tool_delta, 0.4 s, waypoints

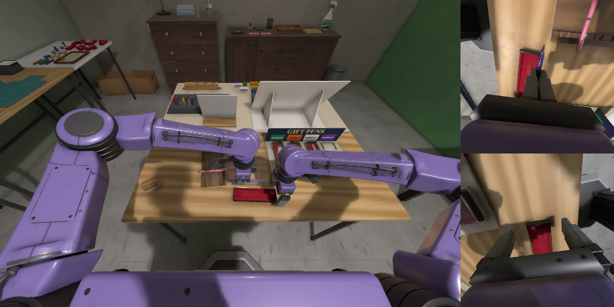R 184 566 259, 0 100 0, -1 0 -100, 94. L 39 523 284, -1 100 0, 1 0 100, 7. Base. Head 0 52. Camera 613, 0 78 62, 100 0 0

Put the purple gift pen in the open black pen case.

R500500501 L458477546489499501493 B500500500
